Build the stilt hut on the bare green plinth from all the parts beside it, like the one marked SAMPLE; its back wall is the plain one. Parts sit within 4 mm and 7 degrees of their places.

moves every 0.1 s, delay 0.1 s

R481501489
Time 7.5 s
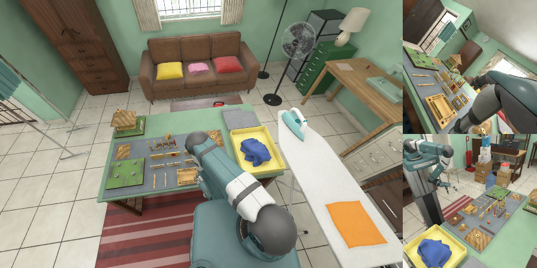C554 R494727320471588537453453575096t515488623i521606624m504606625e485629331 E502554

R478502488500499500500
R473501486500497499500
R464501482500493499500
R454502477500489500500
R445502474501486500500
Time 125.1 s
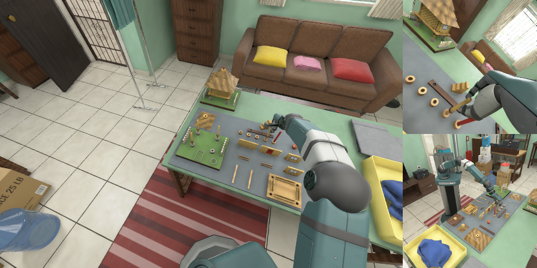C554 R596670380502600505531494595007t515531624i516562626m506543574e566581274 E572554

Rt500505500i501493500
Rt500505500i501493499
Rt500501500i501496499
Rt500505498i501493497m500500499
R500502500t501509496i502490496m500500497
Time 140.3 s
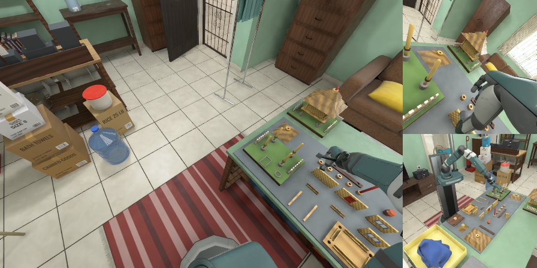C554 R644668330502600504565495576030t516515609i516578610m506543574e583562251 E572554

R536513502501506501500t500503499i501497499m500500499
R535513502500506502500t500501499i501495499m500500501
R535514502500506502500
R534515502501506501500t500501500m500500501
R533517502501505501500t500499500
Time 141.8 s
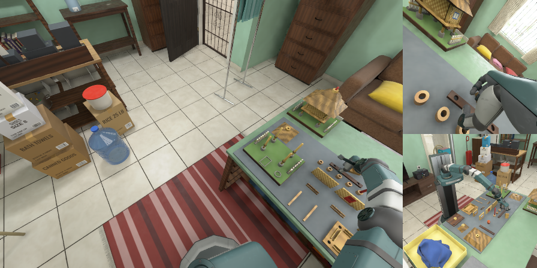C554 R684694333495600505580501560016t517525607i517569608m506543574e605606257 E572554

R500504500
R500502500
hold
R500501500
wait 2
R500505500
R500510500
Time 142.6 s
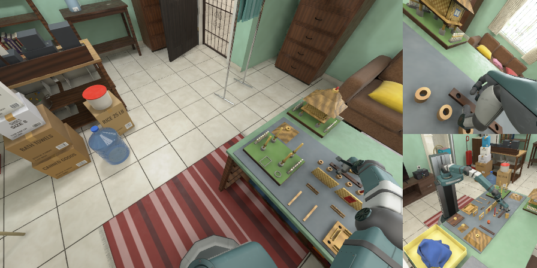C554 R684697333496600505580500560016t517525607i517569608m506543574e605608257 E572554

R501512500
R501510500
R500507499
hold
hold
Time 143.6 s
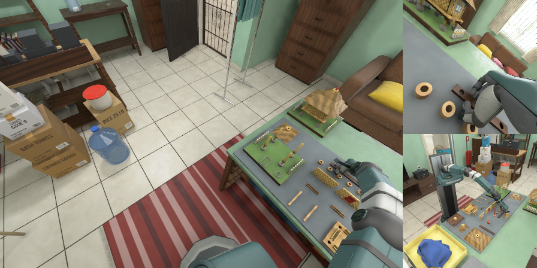C554 R684701333496600505580500559007t520532605i518564606m506543573e606611257 E572554

Rt500515493m500500497
Rt500516492i503483492m500500497
Rm500500497
Ri503483491m500500497
Rm500500497
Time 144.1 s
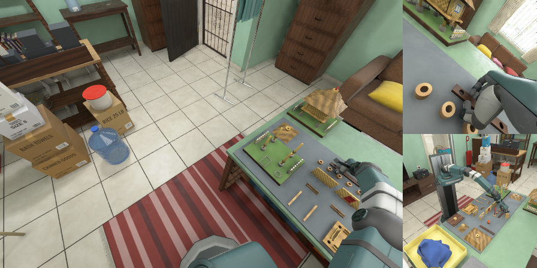C554 R684700333496600506581500559005t520533606i520563608m506543568e606611257 E572554

hold
R500502500t501516491m500500497
R500497500
R499490500t504517490m500501498
R494477500500499500500
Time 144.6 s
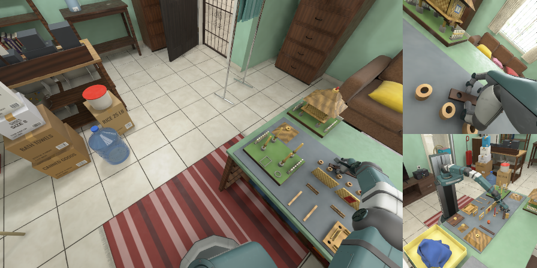C554 R684699333496600506581500559005t517533607i529561608m507543564e606610257 E572554

R486468500500498500500t505513492i492487492m500501498
R473466500500497500500t504509494i491490493m500501498
R461469499500496500500t504507496i493491495
R454471498500495500500t503509495
R451473499499495501500t502512493i502490494m500500501
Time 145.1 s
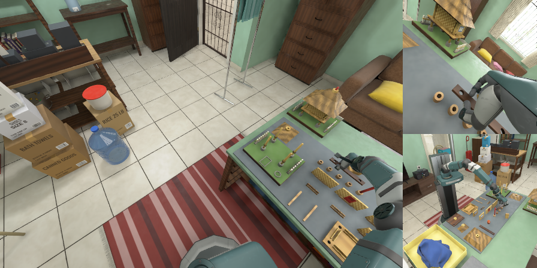C554 R671684333496600506578499563007t520532607i518563608m506545562e601590256 E572554

R450474499499494501500t502514492i502488493
R449475499499494501500t502515491i503486492
R449475499500494501500t502517490i503485491
R449475500500494501500
R449475500499493501500t502519490i503483491
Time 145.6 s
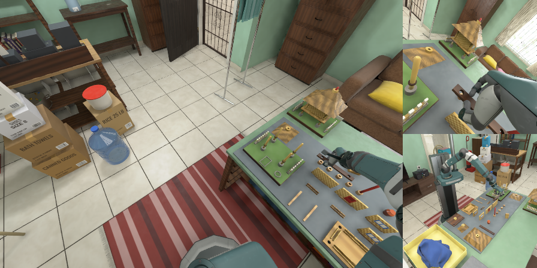C554 R646670332496600506571499570007t520532606i518562607m506545563e587567253 E572554

R449475500499493501500
R449475500499493501500i502482490
R448476500500492500500i498480487
R447482500500492500500
R445490500499491501500
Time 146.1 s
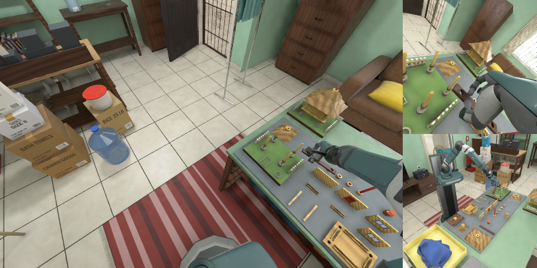C554 R621657331496600505561499579006t520533606i520563609m506545563e573552246 E572554

R443501500499491501500t503518490i502481488
R444511500500491501500
R446521500500491501500
R449528500499491500500
R450531500500490500500
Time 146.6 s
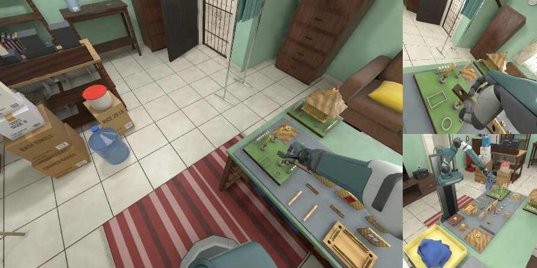C554 R594661330494600504548499588006t520533607i519563609m506545563e562547244 E572554

R450532500500491500500
R450531500500491501500t504516491i502484490
R451531499500491501500t503518489i502482488
R455528500500491500500t503518490
R460525499500492500500t503516491i500483489
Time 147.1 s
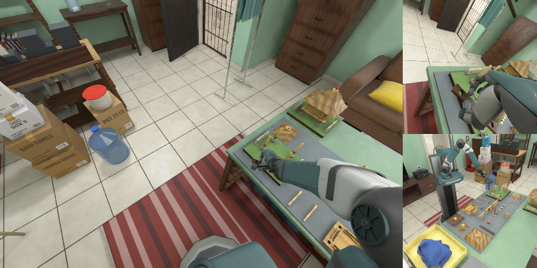C554 R570676329493600502533500594006t520533607i520562609m506545563e556551252 E572554

R471518500500494500500t503515492i501485491
R481512500t503513493i501487492
R490506500500498500500t502509495i501491495m500500499
Rt501509496i502492496
R499501500500500500500
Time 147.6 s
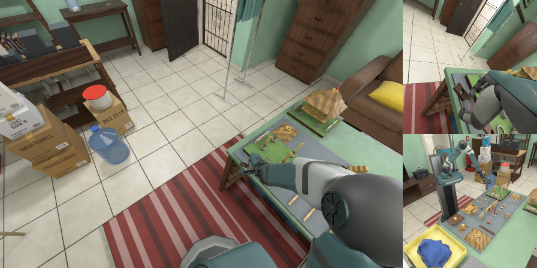C554 R559683329494600502525500597006t521532607i518562608m506545562e552555258 E572554

hold
R499501500i501492495m500500501
R496498501500499500500
R492494502500498500500
R483488504500496500500
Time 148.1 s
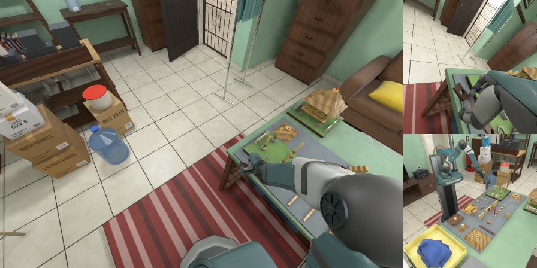C554 R558682330493600502525500597007t521532607i518562608m506545563e551555257 E572554

R475483507500495500500
R467477509500493500500
R462473511500492500500
R459471512500491500500
R459472511500492500500t500511494i501491496
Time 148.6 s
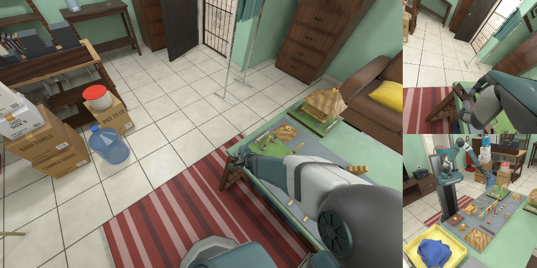C554 R543671334493600501513500599007t521532607i518562607m506545563e545550253 E572554

R462475510500493501500t501513493i502490495
R468479508500494500500t500515492i502488494
R477486506500495500500t501516491i503486493
R485492503t501512493i502490495m500500499
R492496502t500509495i501492496
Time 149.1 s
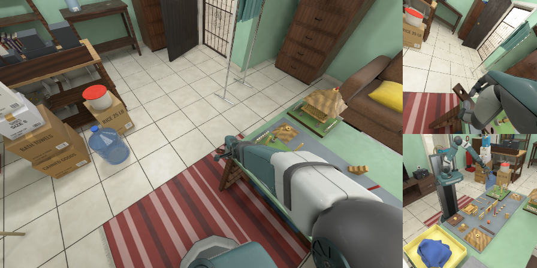C554 R528660338493600500502500600007t521532607i519562608m506545563e539546248 E572554

hold
R499501500500500500500
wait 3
B500500498
B500500492
B500500483
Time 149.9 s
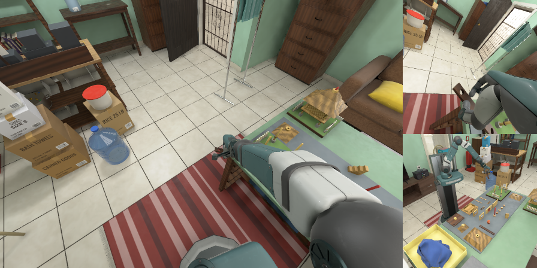C554 R527659339493600500502500600007t521532607i518562608m506545562e539546247 E572554

B500500474
B500500465
R501501500 B500500456
B500500448
B500500441
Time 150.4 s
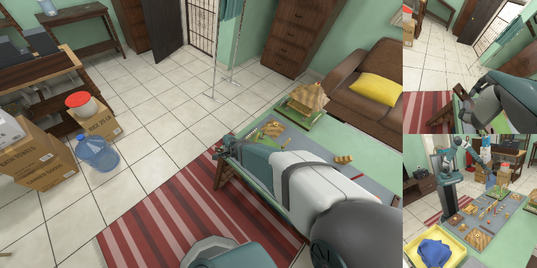C554 R527659339493600500502500600007t521532607i518562608m506545562e539546247 E572554

B500500435
R501501499 B500500429
B500500423
B500500419
B500500417
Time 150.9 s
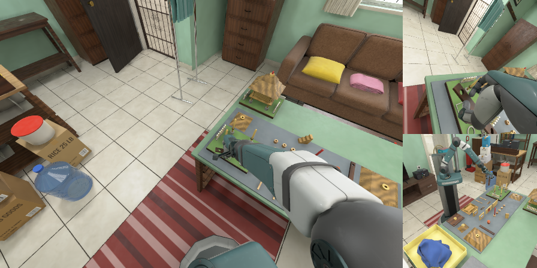C554 R527659338493600500502500600007t521532607i518562608m506545562e539546247 E572554

B500500415
B500500413
B499500413
B499500413
B500500415
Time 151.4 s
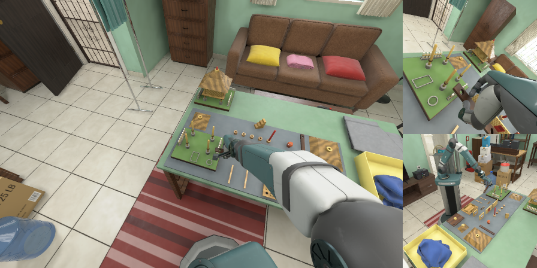C554 R527659338493600500502500600007t521532607i518562608m506545562e540546247 E572554

B500500418
B500500422
B500500426
B500500432
B500500438
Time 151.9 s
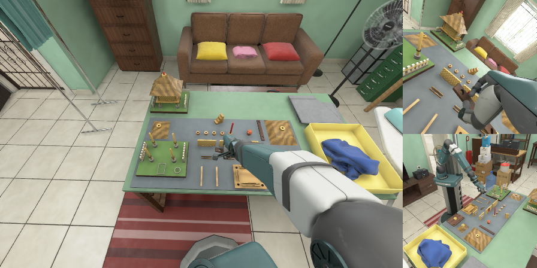C554 R527659338493600500502500600007t521532607i518562608m506545562e539546247 E572554

B500500445
B500500453
R500501500 B500500462
B500500470
R499501500 B500500479
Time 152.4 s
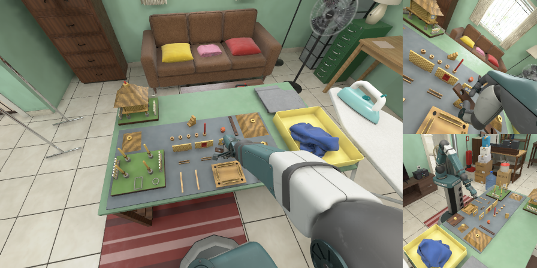C554 R527659338493600500502500600007t521532607i518562608m506545562e539546247 E571554

B500500488
R499501500 B498500495
B492500498
B482500496
B471500493
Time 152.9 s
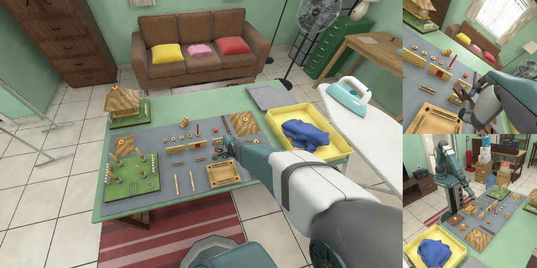C554 R526659338493600500502500600007t521532607i518562608m506545562e538546247 E571554

R499500499 B461500489
Rt499510495m500500501 B453500486
B446501484
B439501482
B434501482
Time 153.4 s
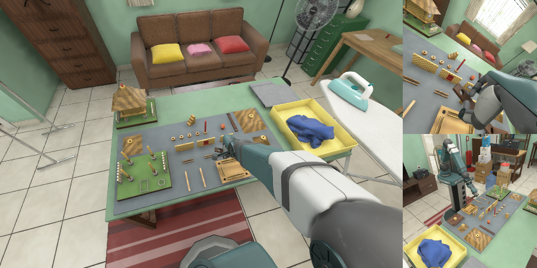C554 R527659338493600500502500600007t520532607i518562608m506545563e538546247 E571554

B430501482
B428501481
B427501481
B428501481
B430501481
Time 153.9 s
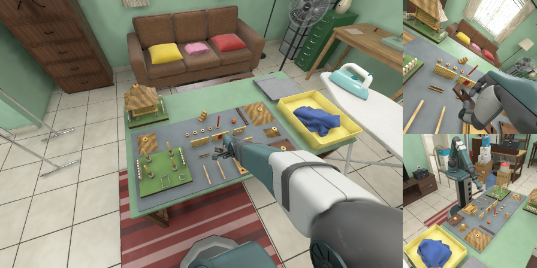C554 R527659339493600500502500600007t520532607i518562608m506545563e539546247 E571554

B434501482
B440501484
B447501486
B456501489
B464500491
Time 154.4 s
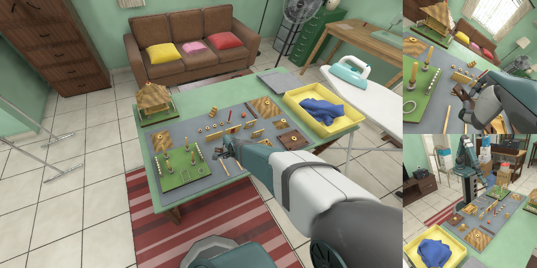C554 R527659339493600500502500600007t520532607i518562608m506545563e539546247 E572554

B474500494
B484500496
hold
hold
hold
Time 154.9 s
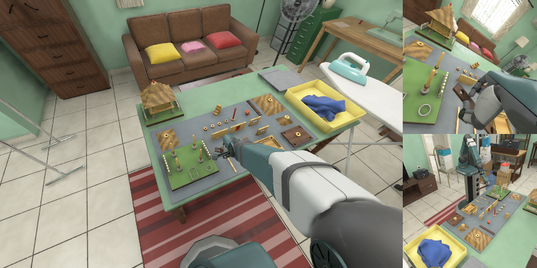C554 R527659339493600500502500600007t520532607i518562608m506545563e539546247 E572554

hold
B500500500
B494500500
B480500500
B466500500
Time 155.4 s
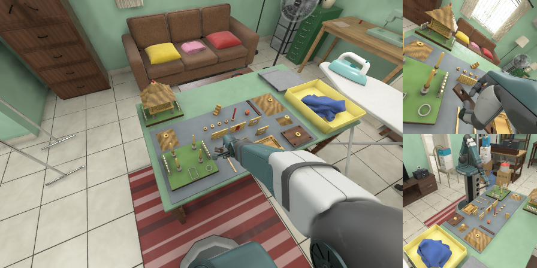C554 R526659338493600500502500600007t520532607i518562608m506545563e538546247 E571554

B460500500
B466500500
B481500499
hold
hold
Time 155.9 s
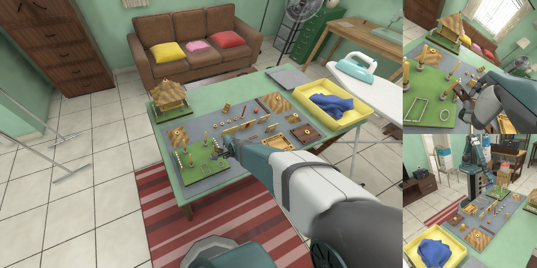C554 R527659339493600500502500600007t520532607i518562608m506545563e540546247 E572554

hold
hold
hold
hold
hold
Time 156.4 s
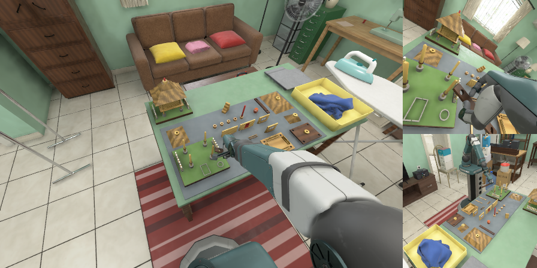C554 R527659339493600500502500600007t520532607i518562608m506545563e539546247 E572554

hold
R495500502500498499500
R489498505500496499500
R478496510500492497500
R468494515500489496500
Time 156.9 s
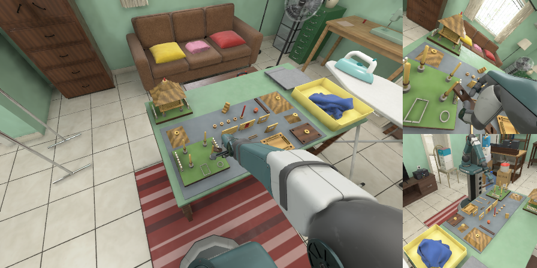C554 R525659339494600500499500600007t520532607i518562608m506545563e538547248 E571554

R459493519499485495500
R453492522499484494500
R449493523500483494500
R448494523501483494500t499511494i502491495
R450497521501484494500t499512493i502489494
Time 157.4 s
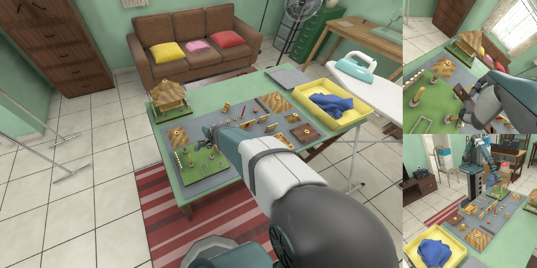C554 R505655349503600498474502597007t520532607i518562608m506545563e530552253 E572554

R454501520501485495500t499514491i502487493
R464506515501489496500t499512493i502489494
R475510510500492497500t499511494i502491495m500500499
R486512505t499510495i502491496
R494512502
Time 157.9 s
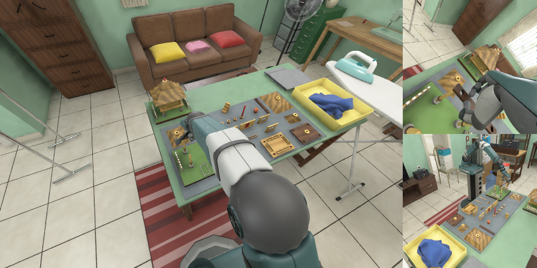C554 R485656359512599500453506588007t519532607i518562608m506545563e521561261 E572554

R499509500
R500505499m500500501
R500502499501500500500
hold
hold
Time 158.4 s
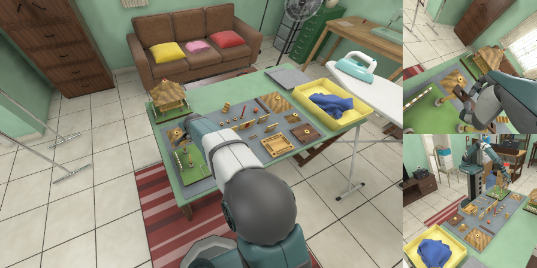C554 R484659359513599501452505587007t518532607i518562608m506545563e520563263 E572554

R500499500
R500497500
hold
hold
hold
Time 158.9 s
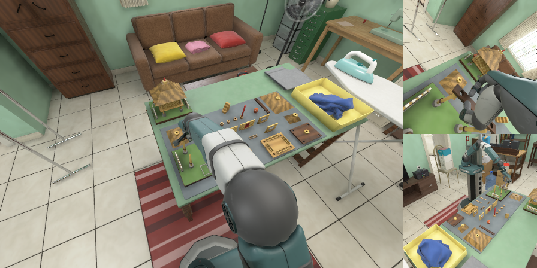C554 R484658359512599501452505587007t518532607i518562608m506545563e520563262 E572554

B499500500
B490500500
B475500500
B460500500
B453500501
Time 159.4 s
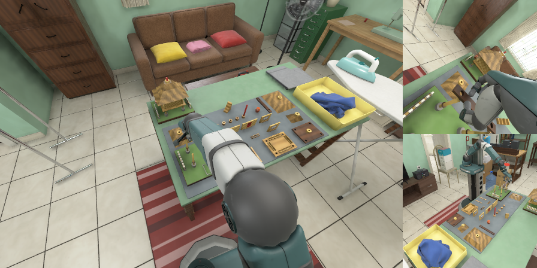C555 R483658359512599501452505587007t518532607i518562608m506545563e521563263 E571554

B456500501
B466500500
Rt502509495i501491495 B483500500
hold
hold
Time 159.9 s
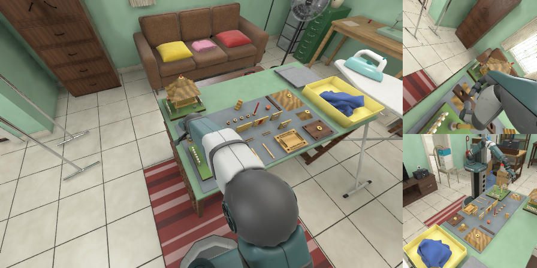C554 R484658359513599501452505587007t519532607i518562608m506545563e521563262 E572554

hold
hold
hold
hold
hold
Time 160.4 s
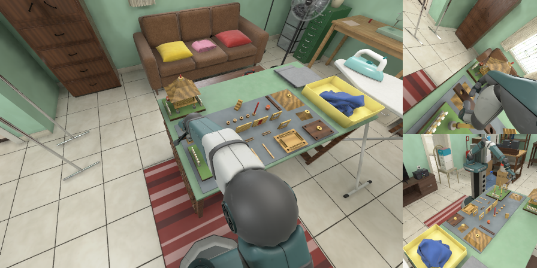C554 R484658359512599501452505587007t520532607i518562608m506545563e520563262 E572554

hold
R505501501500501500500
R513502504501502500500
R525502508502504500500
R534502511503505500500
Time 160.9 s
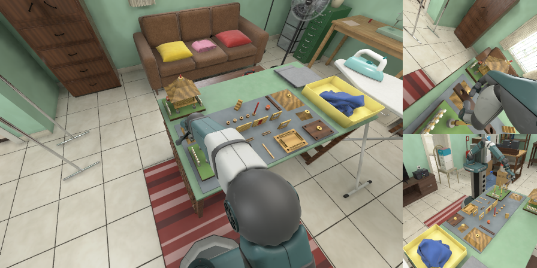C554 R489659361512599502454504589007t520532607i518562608m506545563e522563263 E572554

R539502512503506500500
R539503512503506500500
R530503509503505500500
R519502506
R509501503
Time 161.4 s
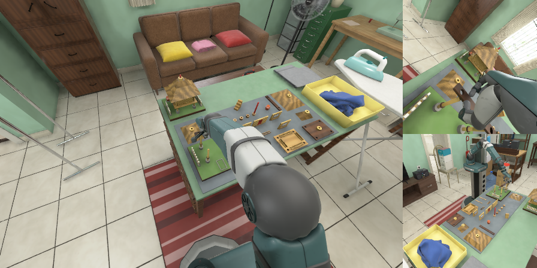C554 R504659366512599505462500592007t520532607i518562608m506545563e528562264 E572554

R505501501
hold
hold
hold
R500500500499500499500
R500501500498499498500
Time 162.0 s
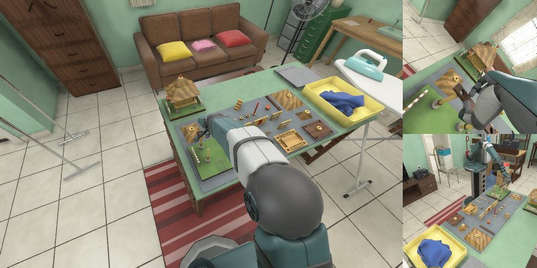C554 R505659366513599506462500593007t520532607i518562608m506545563e529563264 E572554

R500501501496498498500
R500501500495497497500
R500501501495497497500
R500501500496497497500
R500501501496497497500
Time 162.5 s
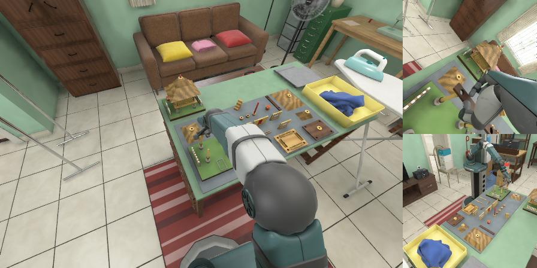C554 R506659366517599500459507591007t520532607i518562608m506545563e528564266 E572554

R500501501495497497500
R500502500495497497500
R500501500495497497500
R500501500496497498500t499509495
R500502501497498498500
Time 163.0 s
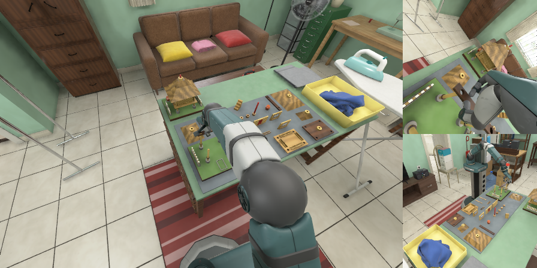C554 R506659366522597493454517587007t520532607i518562608m506545563e528568268 E572554

hold
hold
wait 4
R500501499
hold
R500502499501501501500
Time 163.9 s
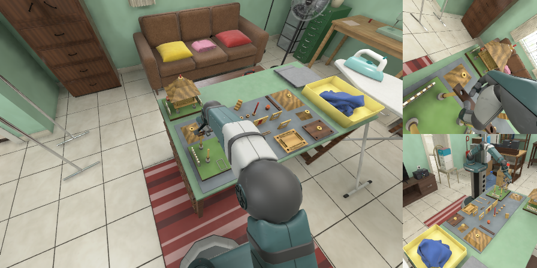C554 R506660367523597490453520586007t520532607i518562608m506545563e527569269 E572554

R500503499
R500504499501501501500
R500505499
R500506500
R500506500
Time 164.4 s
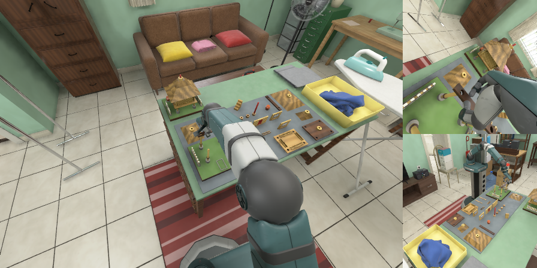C554 R506661366522597491454518587007t520532607i518562608m506545563e527569269 E572554

R500507500
R500507499
R500506499
hold
R500502500
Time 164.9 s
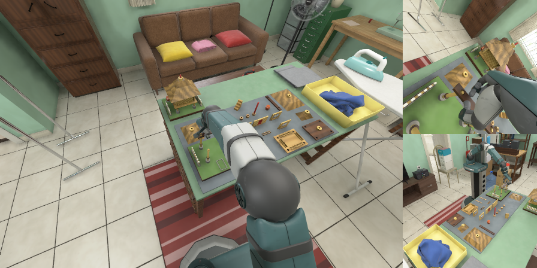C554 R506664366522597491454518587007t520532607i518562608m506545563e527570270 E572554

hold
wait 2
R501506500
R501513500
R500521500
R500525500
